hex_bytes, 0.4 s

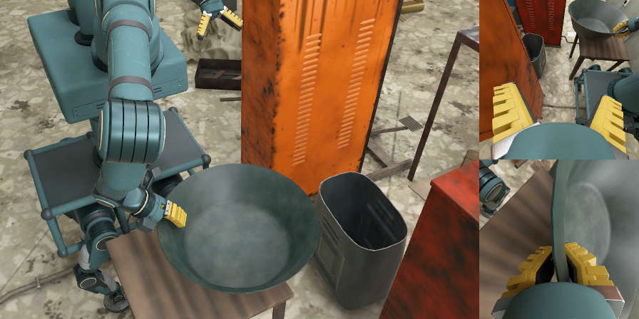R -151 923 757, 65 75 14, 76 -61 -24, 2. L -52 730 1325, 33 65 -69, -91 3 -41, 87. Camera 1490, 0 69 73, 100 0 0

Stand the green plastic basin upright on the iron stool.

7115086AC7865FE9E8FFF800800800800800800009
